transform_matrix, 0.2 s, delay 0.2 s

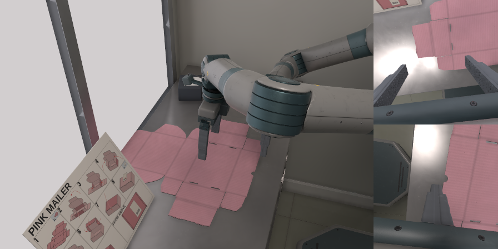R 458 40 96, 0 20 -98, 100 0 0, 0. L 596 253 282, 9 1 -100, 1 -100 -1, 120. Base. Camera 313 1112 1051, 30 -73 -61, -93 -35 -4
right matrix: -0.002 1.000 -0.002 0.458 0.979 0.002 0.203 0.040 0.203 -0.002 -0.979 0.096; gripper: 0.000
left matrix: 0.996 0.006 0.086 0.596 0.005 -1.000 0.006 0.253 0.086 -0.005 -0.996 0.282; gripper: 0.120
base: 0.000 0.000 0.000

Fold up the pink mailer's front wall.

right matrix: -0.002 1.000 -0.001 0.458 0.979 0.002 0.205 0.039 0.205 -0.001 -0.979 0.065
left matrix: 0.988 -0.002 0.157 0.633 -0.002 -1.000 0.001 0.174 0.157 -0.001 -0.988 0.159
